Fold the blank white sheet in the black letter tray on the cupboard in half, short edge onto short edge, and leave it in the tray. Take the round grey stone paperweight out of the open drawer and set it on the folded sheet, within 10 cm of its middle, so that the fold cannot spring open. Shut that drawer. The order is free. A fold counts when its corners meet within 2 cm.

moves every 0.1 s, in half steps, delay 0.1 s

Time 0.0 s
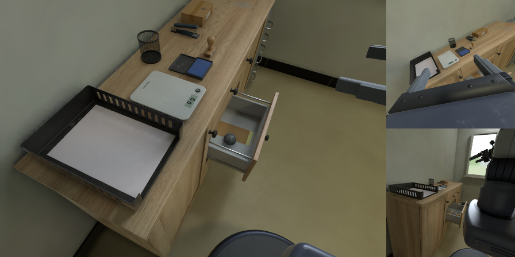C554 R566552325436532569573498568110e561484230

hold
R484502500496498496500
R462506498491494491486
R434510496487490486500
R410514496486486484482
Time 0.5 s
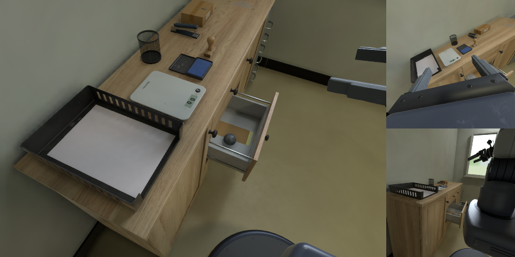C554 R560553325435538566571498571097e560484228

R396514494486484484500
R394512492487484486484
R394510492491484491500
R394508494493484493484
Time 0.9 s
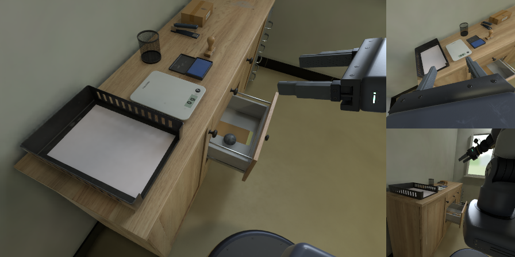C554 R538556323433551554562498579071e562485219

R392506493495486495500
R394506492494486497484
R392506491496486498500
R392506493496486498484
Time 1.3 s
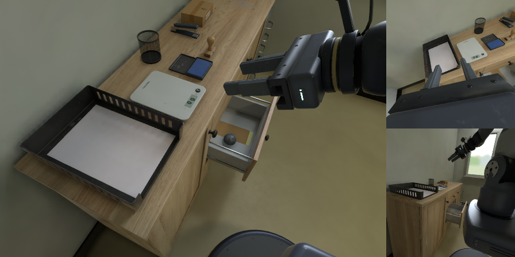C554 R515558322430556544553499585046e569485222

R390506493496488500500
R394506492498490500494
R394506492498488500500
R396504492498490500500
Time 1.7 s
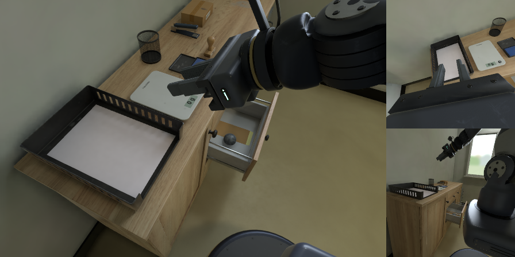C554 R491559320427558537545500589031e569483232

R412504494500492502500
R436504495500494502500
R464502498
R486500498
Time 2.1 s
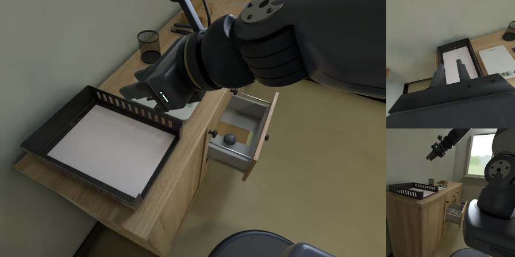C554 R474560319425558533541500591031e563483241

hold
hold
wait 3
R502498502
hold
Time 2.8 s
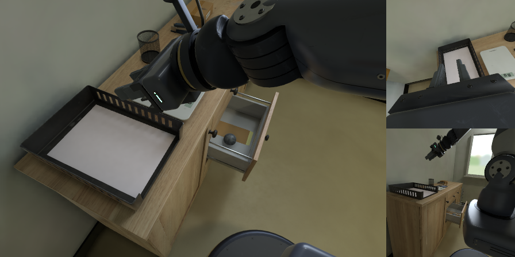C554 R473560319425557533541500591031e563483242

hold
hold
R502502500
R502510500e500510500
R500520500e500522500
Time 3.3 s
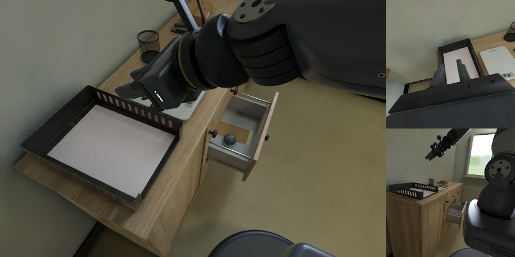C554 R473560319425557533540500591031e563483242

R500530500e500532500
R500538500e500538500
R502548500e498542502
R500552500e498542504
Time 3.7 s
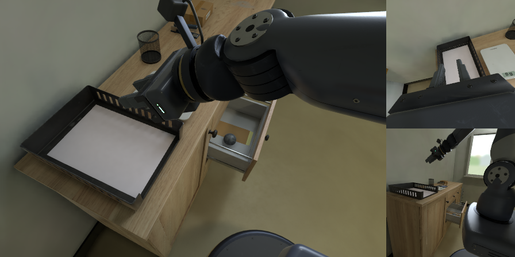C554 R473567319425557533541500591031e562490242

R500546500e498542502
R500542500e500542500
R502542500e500542500
R502538500e500542500
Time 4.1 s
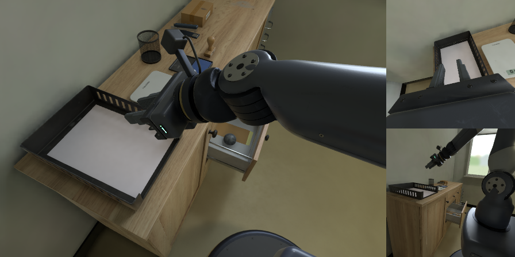C554 R473577319425557533540500591031e562499243

R500538500e500540500
R500538500e500540500
R500542500e500540500
R502540500e500540500
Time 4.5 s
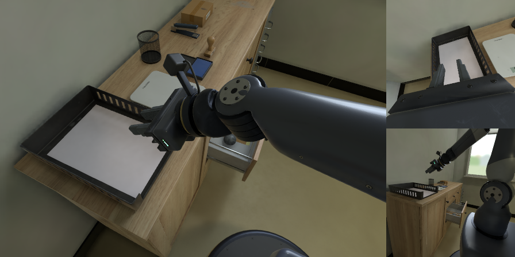C554 R473586319425557533541500591031e562508243

R502542500e500540500
R500538500e500540500
R500540500e500542500
R500540500e500542500
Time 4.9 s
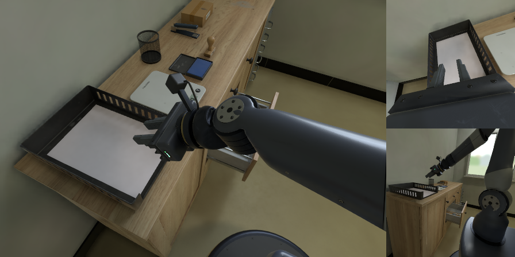C554 R473595319425557533541500591031e562517243

R502540500e500542500
R500538500e500542500
R500538500e500542500
R500540500e500540500
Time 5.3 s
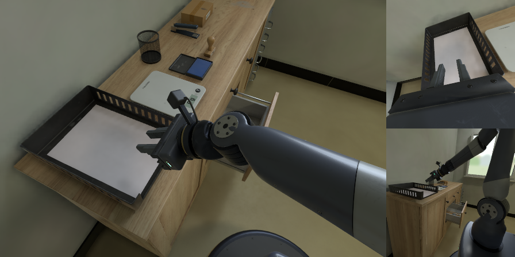C554 R473604319425557533541500591031e562526243

R502542500e500542500
R502540500e500542500
R500536500e502542498
R500526500e505540495
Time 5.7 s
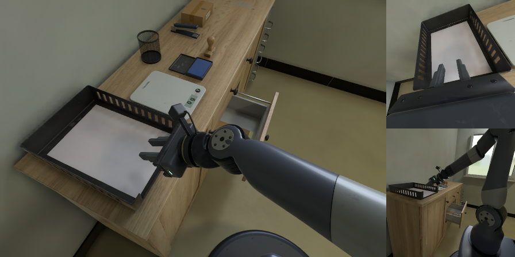C554 R473613319425557533540500591031e562535243

R500516500e502526496
Re500510498
R500502500
hold
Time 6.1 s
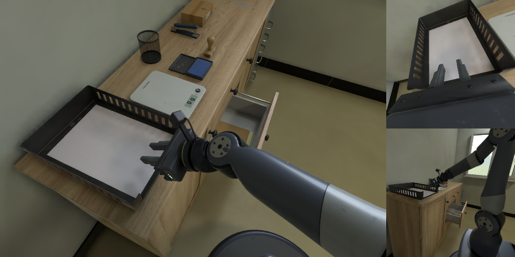C554 R473617319425557533541500591031e563540242

hold
R502500500
R502502500
R502516502
R504532504
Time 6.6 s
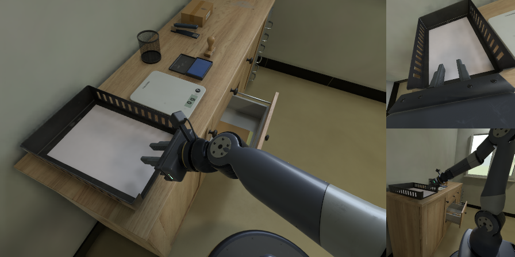C554 R473617319425557533540500591031e563540242

R505542505
R505544505
R505538505
R504528504500502500500
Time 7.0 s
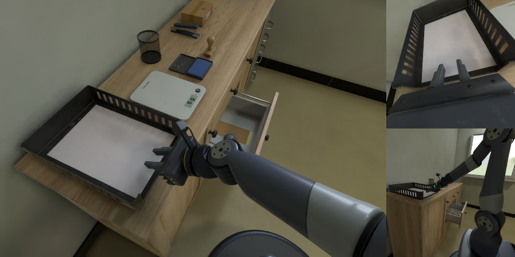C554 R474626320425558533540500591031e560541246

R502516502
R502506500
hold
hold
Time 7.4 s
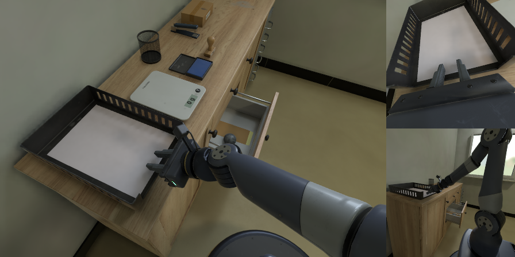C554 R475629321425558534541500591031e558541249

hold
hold
R498498500
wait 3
R500502498
R500504498
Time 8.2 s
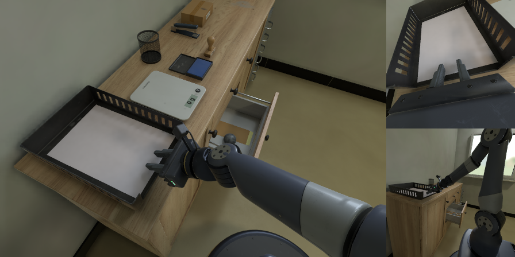C554 R474629321425557534541500591031e558541248

R500504500
R500504500
R500504500
R502506500
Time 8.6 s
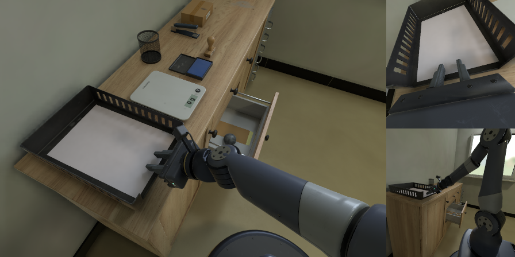C554 R474630321425558534541500591031e557541249

hold
R500504500
R500506500
R500508500
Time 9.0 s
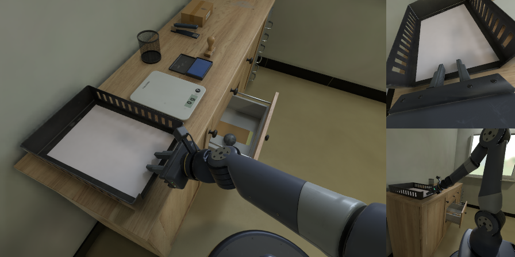C554 R474631321425557534541500591031e557541250

hold
R500506500
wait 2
R500506500500500500490
R500506500500500500490
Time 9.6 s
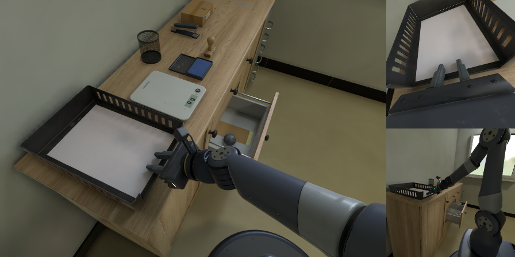C554 R474631321425557534541500591031e557541250

R500506500498500498490
R500506500498500498492
hold
hold
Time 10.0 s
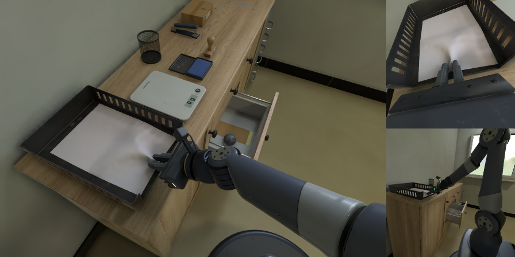C554 R474631321425557534541500591014e557541250

R500506498498498500493
R500506498498498498493
R500506500500500498500
hold
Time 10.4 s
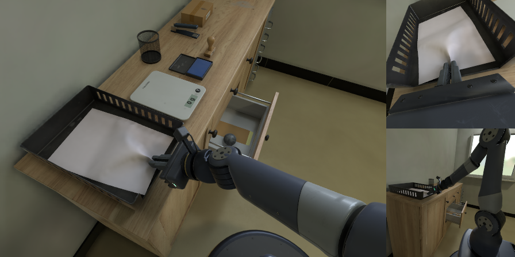C554 R474631321425557533541500591006e557541250

R500504500498500500495
R500506500
hold
R500506500500500498500
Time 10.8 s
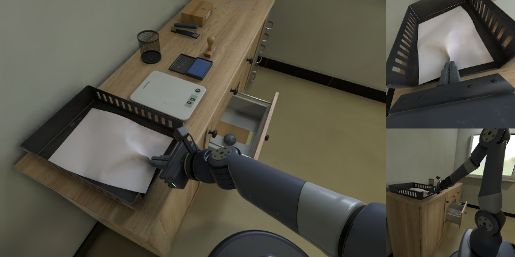C554 R474631321425557534541500591001e557542250

hold
hold
R502480500498502498500
R502454500498504498500
R504430498500504500500
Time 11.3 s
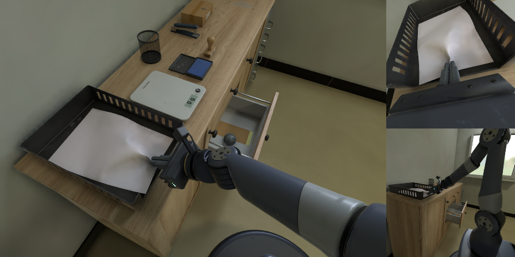C554 R474630321425557534541500591001e558541249

R509420495500506498500
R517410492498506496500
R523406491496508496500
R529406489496508496500
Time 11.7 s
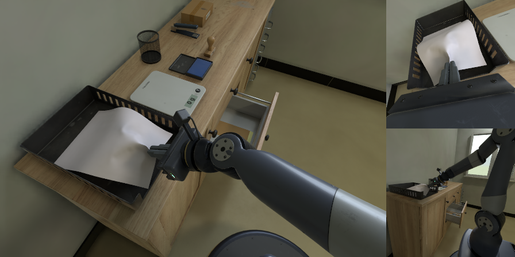C554 R476613320427558537545500589001e566540238

R527414489496508496500
R521434492498506496500
R513456495498504498500
R506478497
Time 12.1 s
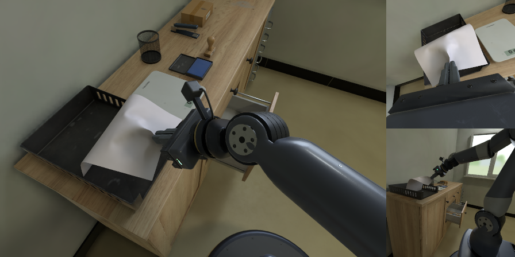C554 R482594317431561539550500587001e573541229

hold
hold
hold
hold
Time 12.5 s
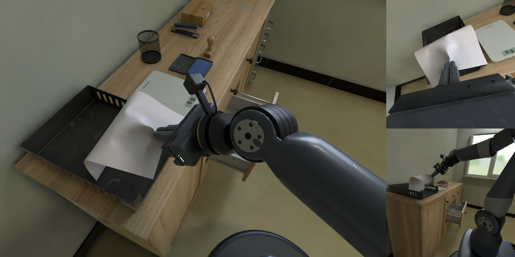C554 R482592317432562540550500586001e574541228

hold
hold
hold
hold
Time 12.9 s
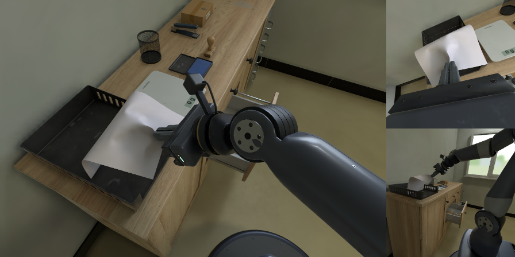C554 R482592317432562539550500586001e574541228

hold
hold
hold
R487518509500504500500
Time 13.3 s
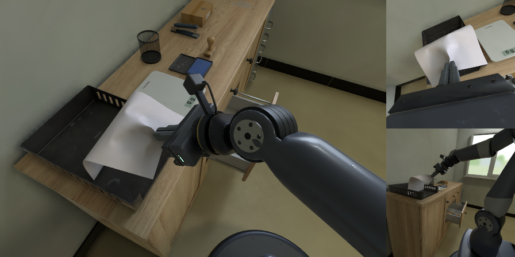C554 R482592317432562539550500586001e574541228

R472534515500506500500
R461544520500506500500
R455542521502506502500
R445544526
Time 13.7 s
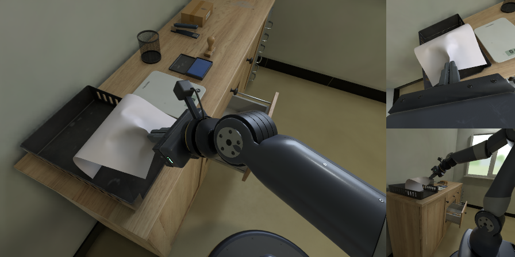C554 R477598320433562542553500585001e570540233

R436542527504502504500
R432542530503502506500
R432542530503500506500
R438542529505500507500
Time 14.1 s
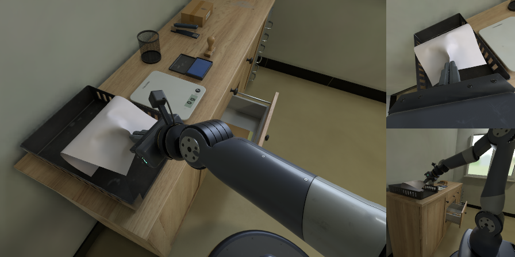C554 R464607326432559544555500584001e560541244

R442544528505500507500
R447546524503500506500
R453544521503500506500
R464542516
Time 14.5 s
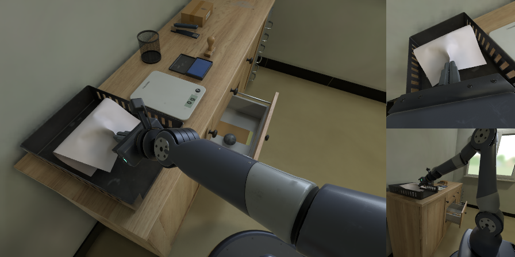C554 R451617331430555546555500584001e547544254

R473538511
R479532510
R485528508
R491518505
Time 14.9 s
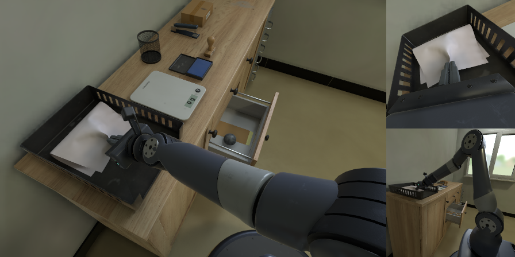C554 R444626334429554546555500584001e539548261

hold
hold
R502498498
hold
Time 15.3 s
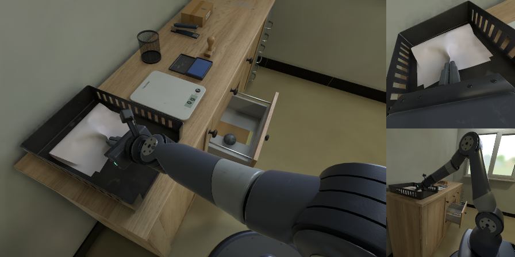C554 R443629335429553546555500584001e537549262

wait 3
R502498498
hold
hold
R502500500
R498502500
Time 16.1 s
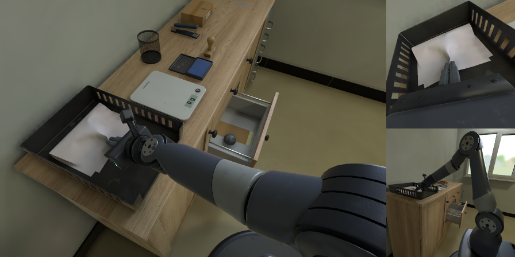C554 R443628335429553546555500584001e538548262

R494506501498500496500
R492508503497500494500
R492508503496500496500
R494504501496500496524
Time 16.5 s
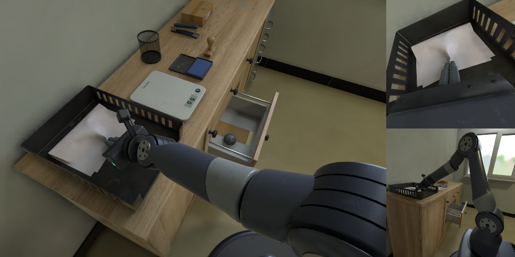C554 R441630335431556545555500584001e536549263

hold
R500500500500500500500
R502500500
hold
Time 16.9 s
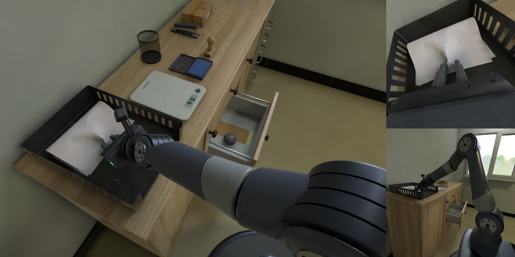C554 R441631335431557545554500584025e535550263

hold
R504490498500500500506
R509472495
R523456491500500500515
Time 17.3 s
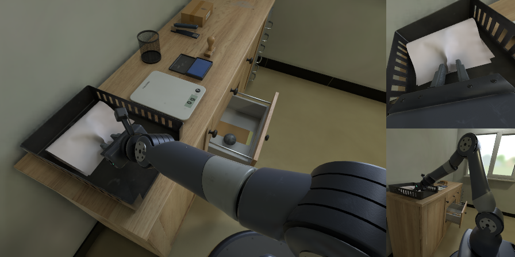C554 R441629335431557545554500584031e536549263

R540450483
R547452479500500500510
R538464482
R525478491
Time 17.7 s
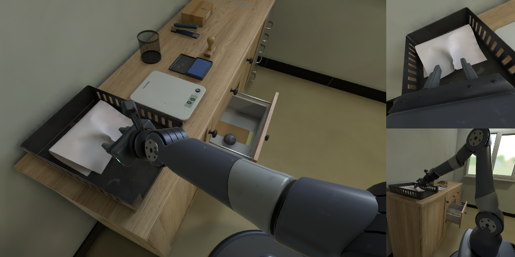C554 R449619332431557545554500584050e544545256

hold
R502498500
hold
hold
R479494510500496500511
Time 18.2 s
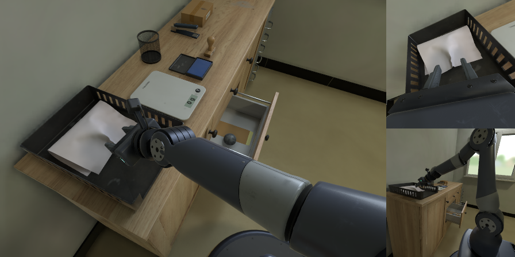C554 R451617331431558544554500584050e547544254

R451490521500490500531
R428488532500484500500
R415486538500482500531
R415490538500484502500
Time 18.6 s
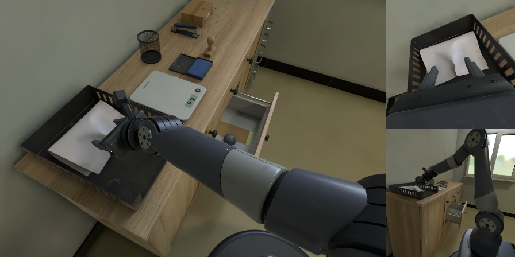C554 R442616335429558540548500587073e541547260

R421498535500486502500
R443514526
R462528516502496500500
R475534509
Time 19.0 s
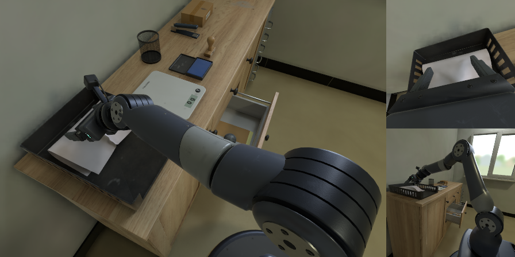C554 R425616343425558532540500592095e529555270

R483536506500502502500
R485530506500504502500
R485526506500504500500
R483522506500506500500
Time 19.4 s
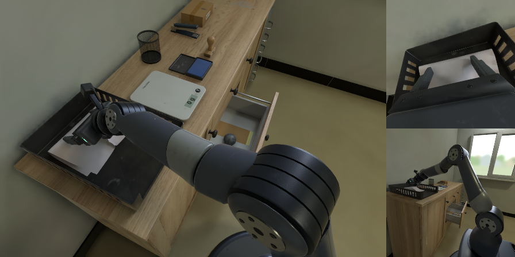C554 R420624344425557533540500591095e524559273

R483522506500506500500
R483522504500504500500
R485520504500504500500
R492512503
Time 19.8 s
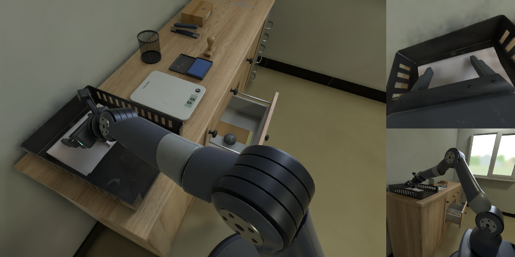C554 R416629346427558536544500590095e520562275

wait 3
R502500500
R502502500
R500504500
hold
